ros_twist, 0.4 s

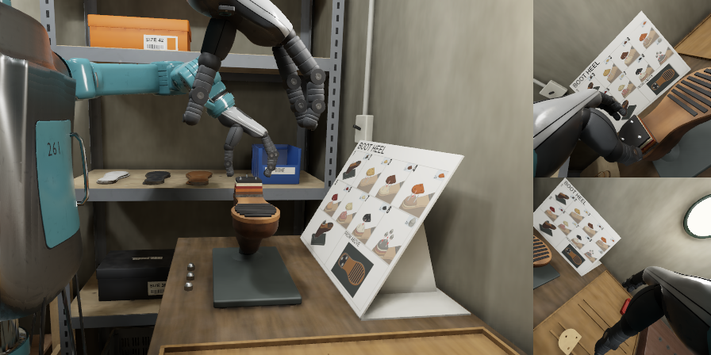R 388 -310 318, 0 0 -100, 100 0 0, 96, tips 15 -12 123, 21 106 124, 4 106 125. L 471 112 203, 0 0 -100, -100 8 0, 64, tips 15 -7 124, 24 -86 125, 6 -86 125. Base. Camera 308 -702 314, 24 96 -15, 97 -24 2

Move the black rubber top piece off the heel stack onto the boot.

right_twist: {linear: {x: 0.000, y: 0.000, z: 0.000}, angular: {x: 0.00, y: 0.00, z: 0.00}}
right_gripper: {position: 0.096}
right_thumb: {thumb_x: 0.000, thumb_y: 0.000, thumb_z: 0.000}
right_index: {index_x: 0.000, index_y: 0.000, index_z: 0.000}
right_middle: {middle_x: 0.000, middle_y: 0.000, middle_z: 0.000}
left_twist: {linear: {x: 0.000, y: 0.001, z: -0.031}, angular: {x: 0.00, y: 0.00, z: 0.00}}
left_gripper: {position: 0.052}
left_thumb: {thumb_x: 0.000, thumb_y: -0.016, thumb_z: 0.002}
left_index: {index_x: 0.000, index_y: 0.018, index_z: 0.000}
left_middle: {middle_x: 0.000, middle_y: 0.016, middle_z: 0.002}
cmd_vel: {linear: {x: 0.000, y: 0.000}, angular: {z: 0.000}}
